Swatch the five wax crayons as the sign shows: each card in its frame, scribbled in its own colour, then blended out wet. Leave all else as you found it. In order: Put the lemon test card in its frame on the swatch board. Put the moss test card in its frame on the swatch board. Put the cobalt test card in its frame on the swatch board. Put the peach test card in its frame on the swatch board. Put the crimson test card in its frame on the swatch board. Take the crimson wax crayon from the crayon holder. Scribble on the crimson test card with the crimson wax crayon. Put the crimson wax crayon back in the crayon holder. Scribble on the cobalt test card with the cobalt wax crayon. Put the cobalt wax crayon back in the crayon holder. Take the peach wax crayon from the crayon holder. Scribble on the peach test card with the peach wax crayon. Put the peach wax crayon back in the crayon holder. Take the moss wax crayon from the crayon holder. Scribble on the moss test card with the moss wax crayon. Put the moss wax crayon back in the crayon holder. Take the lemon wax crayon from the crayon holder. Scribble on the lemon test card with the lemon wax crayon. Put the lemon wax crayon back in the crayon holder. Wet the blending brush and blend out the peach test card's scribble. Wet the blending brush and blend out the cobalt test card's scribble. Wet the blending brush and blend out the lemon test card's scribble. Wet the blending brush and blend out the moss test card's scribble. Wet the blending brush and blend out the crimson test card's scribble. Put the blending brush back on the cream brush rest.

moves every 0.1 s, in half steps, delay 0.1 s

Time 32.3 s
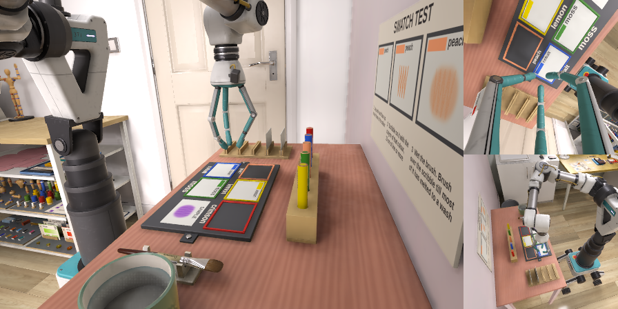C518 R499551425498600501405498531025t500480699i516509700m484510699e453457353

R587468602t500504500i495497499m504497499
R591482604t500505499i492495498m507496498
R589496603t500499500i499500500m500500501
R583506598t500503500i497498500m503499500
R563526573t500498501i506503502m496503502
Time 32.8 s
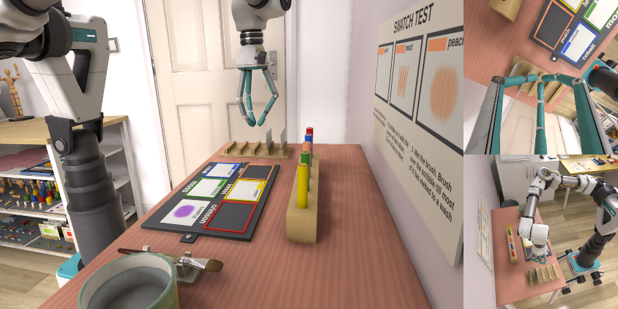C518 R515545442499600500405499531009t500487698i508504697m491505697e464457374

R540544547t500499501
R518552524
R507546510
R500530504
R499514502
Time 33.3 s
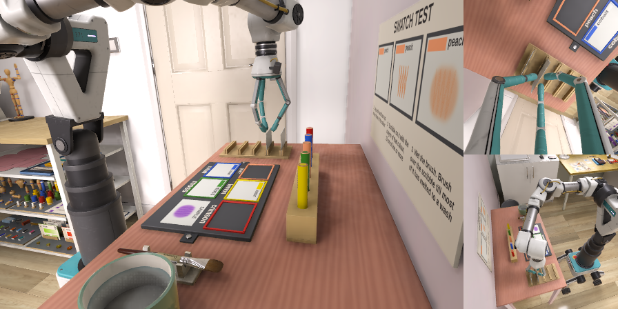C518 R526552453499600500405499531017t500484699i513507699m487508699e469463386

hold
hold
hold
Rt500503500i498499500m502499500
Rt500505500i496498500m504498500
Rt500505500m504497500
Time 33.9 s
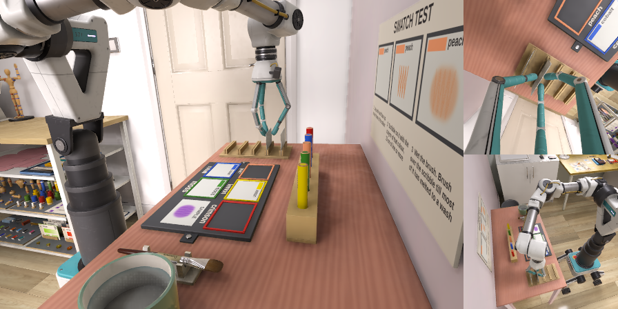C518 R526554453500600500405500531016t500485699i513507699m487508699e470464386

Rt500505500i496498500m504497500
Rt500505500i496498500m504497500
Rt500505500i496498500m504498500
Rt500501500i496498500m504498500
Ri496497500m499500500
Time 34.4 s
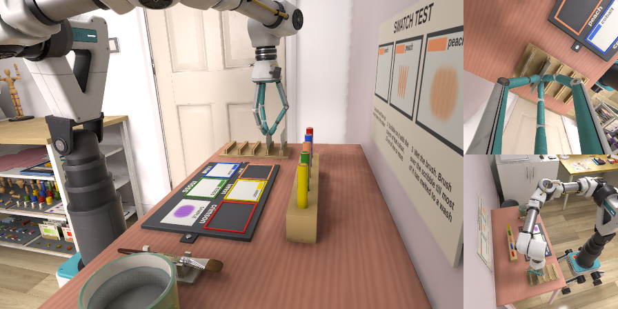C518 R526554453500600500405500531002t500493700i507504700m493504700e470464386

Rt500503499i499498499m502498499
Rt500508498i494496497m507495497
Rt500512496i489493495m513492495
Rt500512495i486491493m514491493
R499496502m513491494
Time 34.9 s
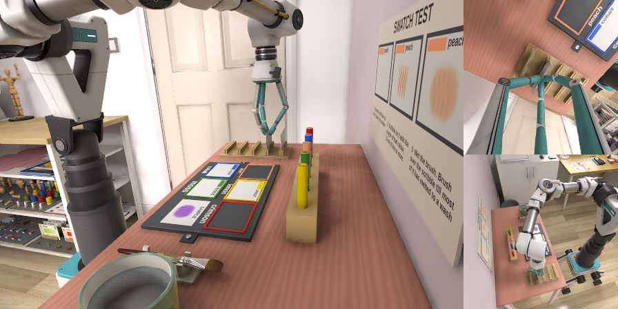C518 R526554453500600500405500531000t500494700i505504699m495504699e470464386

R499484502
R497466501i488492494
R494438493e492466490
R489420477502500501500e486454474
R476434443505500504500
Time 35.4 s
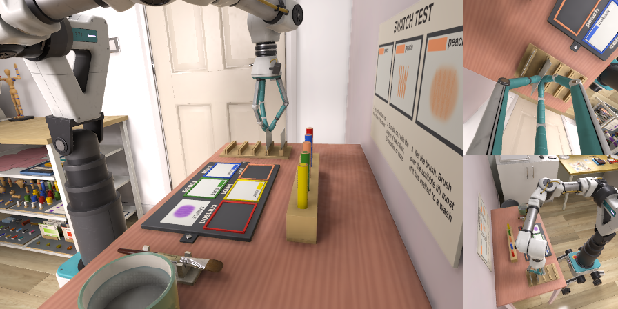C518 R526550453500600500405500531000t500494699i504503699m496503699e469462385

R463462408506498507500
R453488382508500510500
R447500370508498510500
R444506368510500511500
R445510371508500510500
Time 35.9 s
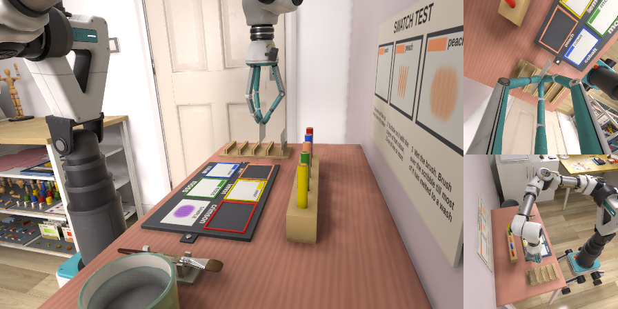C518 R519543436496600504405495530000t500494699i504503699m496503699e462458367

R450522380508500510500
R457536397507500510500
R469544429
R481544460
R491532485
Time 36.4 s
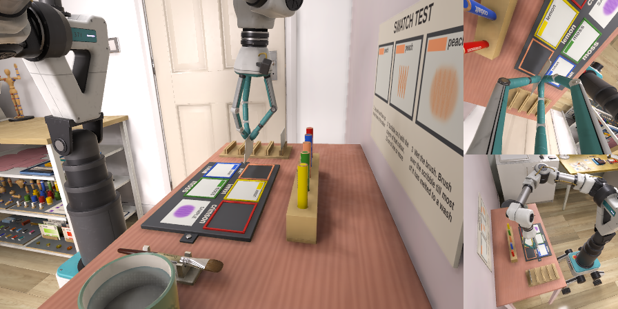C518 R509548414490599511405487530000t500494699i504503699m496503699e450463347

R496518498
R499506502500500500500
hold
hold
hold
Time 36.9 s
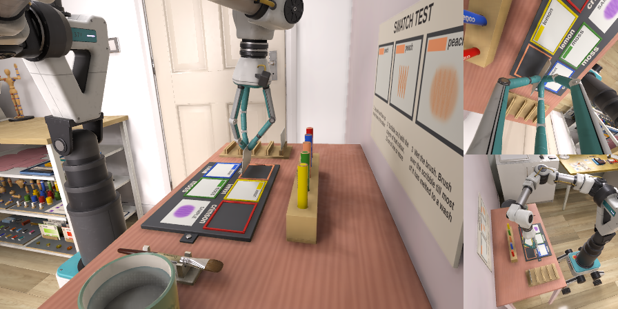C518 R508552412489599511406486530000t500494699i504503699m496503699e449465346

R499504502
R499510502
R498512499497500501500
R496508500
R495504502492498503500
R495504506489500504500
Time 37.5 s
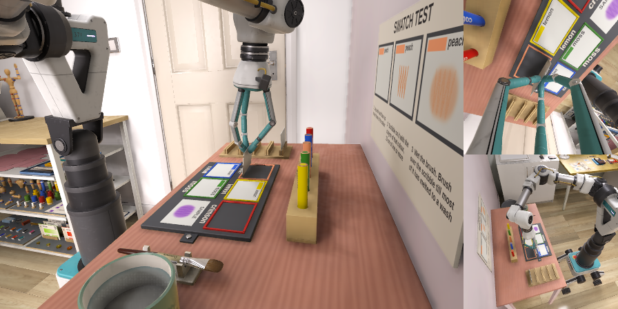C518 R508554411489599510406486530000t500494699i504503699m496503699e450466346

R497502507490500502500i489492495m513492494
hold
hold
Rt500511496i488492494
hold
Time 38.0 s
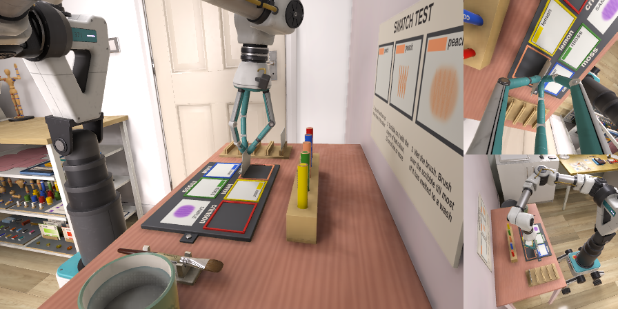C518 R507554412487599506406486530000t500494699i504503699m496504699e452465348

hold
R496496505t500506498i494496497m507496497
R495494506497500501500t500499500i500500501m501500500
R495498506i501500500m499500500e507494510
R497504505t500499500i501500500m498500500
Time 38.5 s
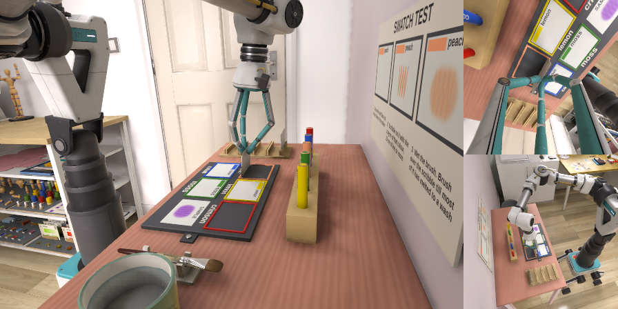C518 R507554412487599505406486530000t500494699i505504699m496504699e452465348

R500512504t500499499i501501499m498501499
R504518502499500497500t500498500i502501500m498501500
R509524500t500491500i508504500m492504500
R514528498498500495500t500486500i512506500m488506500
R517532497499500493500t500483500i515508500m485508500
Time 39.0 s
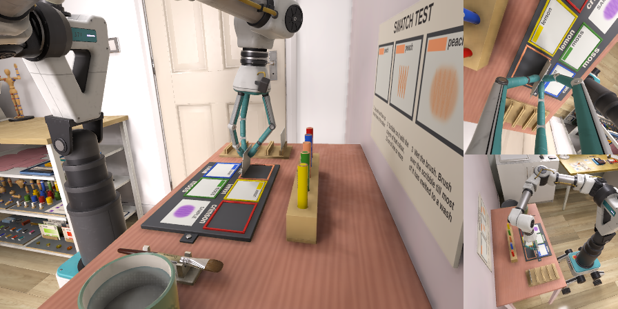C518 R507557412487599504406487530009t500489699i509506699m491506699e452465350

R517534497497500492500t500484500i516508500m485508500
R514532498497500492500t500484500i516509500m485508500
R512526499497500492500t500489500m489506500
R509518500497500492500
R507510499
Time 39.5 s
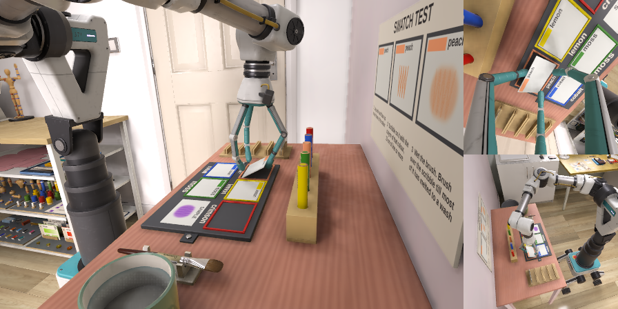C518 R511563411492600503405491531061t500462699i532519699m468518699e453468350

R507504499498500495500
R509500500
hold
hold
hold
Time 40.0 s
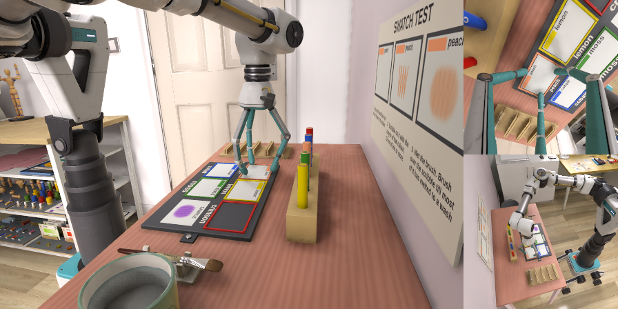C518 R513565410495600502405495531065t500461699i534520699m466520699e454468350

hold
R503482508t500502500i498499500m502499500
R509464519499500497500t500508500i493496500m507496500
R518432537498500495500t500512500i490494500m510494500
R527410556498500495500t500512500i490494500m510494500
R540402580499500493500t500512500i490494500m510494500
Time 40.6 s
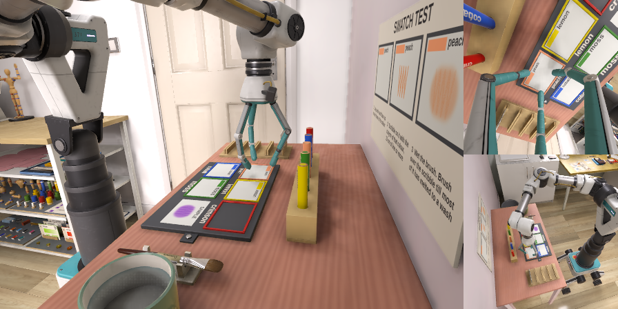C518 R514561412496600501405496531051t500469699i528516699m472516699e454466352

R551410600498500495500t500511500i490494500m510494500
R558434617498500495500t500501500i498499500m502499500
R565458627t500505498i493496498m507496498
R569478633t500503500i497498500m503498500
R568496630t500503500i497498500m503498500
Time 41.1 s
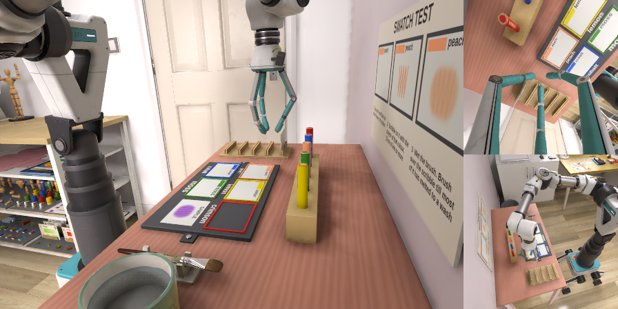C518 R525545431499600500405499531025t500481699i517510699m483510699e463459368

R554518606t500505499i494496498m506496498
R536542574t500499500i501500500m500500501
R517552539t500503499i496498499m504498499e516534547
R508550517t500498502i503502502m497502502e508528521
R502534505t500502500i497499500m503498499
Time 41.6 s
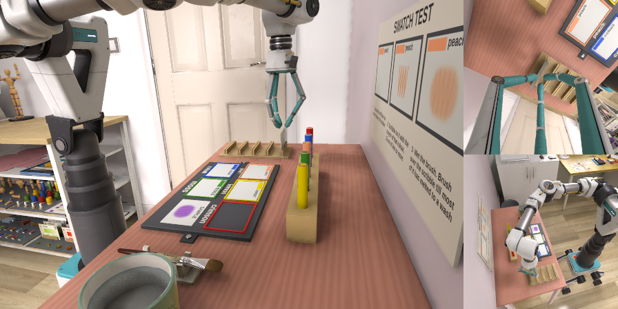C518 R535550449499600500405499531014t500485698i512507698m488506699e470465389

Rt500498501i502501501m497502501
hold
hold
hold
Rt500502500i499499500m502499500
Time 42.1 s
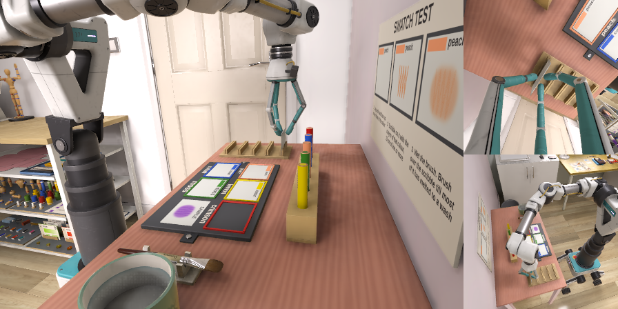C518 R536554450500600500405500531017t500485699i512507699m487508699e471467390

Rt500505500i497498500m504498500
hold
Rt500505500i497498500m504498500
Rt500505500i497498500m504498500
Rt500505500i497498500m504498500
Rt500505500i497498500m504497500
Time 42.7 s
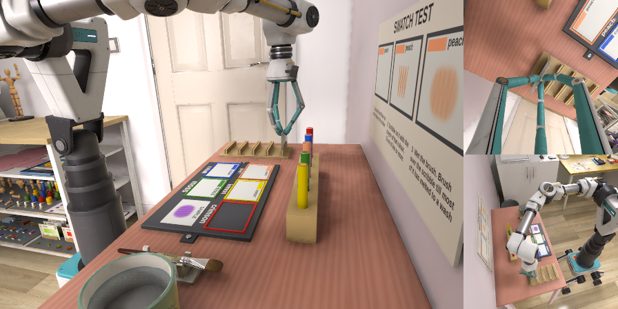C518 R536554450500600500405500531005t500492699i509505699m492505699e471467390

Rt500499500i501501500m504497500
Rt500502500i499500500m501499500
Rt500506498i494497498m505496497
Rt500511496i489493496m509494495
Rt500512495i487491494m513491493
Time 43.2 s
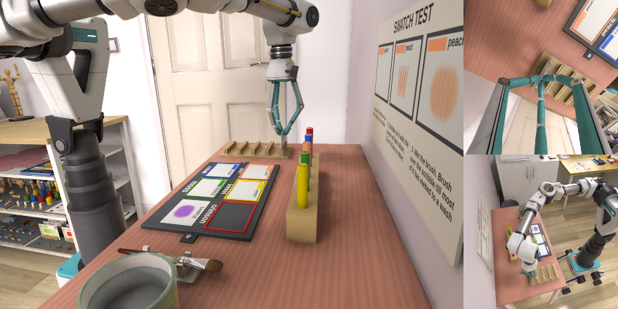C518 R536554450500600500405500531001t500493700i507505699m495504700e471467390

R498496504
R498482504i489492495m512491494
R497462501
R492434488
R482418467502500501500
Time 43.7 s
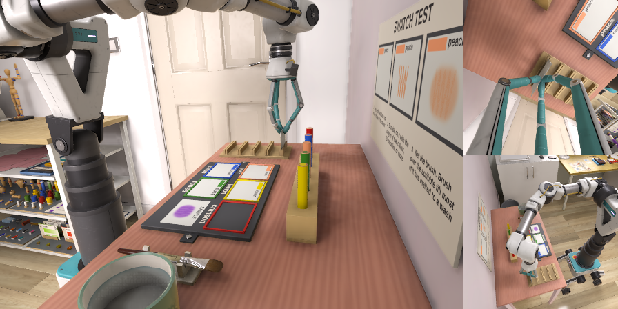C518 R536552450500600500405500531000t500495699i505504699m496504699e471466390

R465434433503500503500
R452460399
R440486376504500506500
R437496365504500506500
R433502363506500507500m511490495
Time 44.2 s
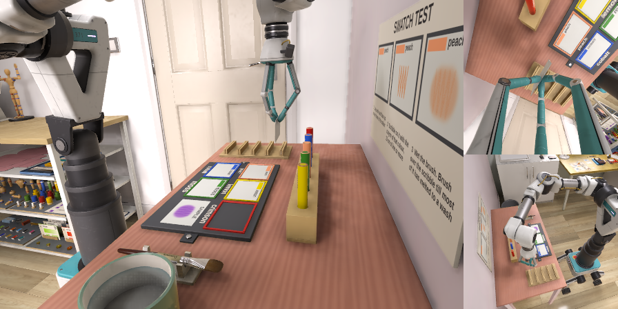C518 R529542436499600502405499531000t500495699i505504699m496504699e465459374

R431504363e431502373
R431504363504500506500e426502382
R433502363504500506500e419504388
R432502365504500506500e416508395
R433504363504500506500e410512399
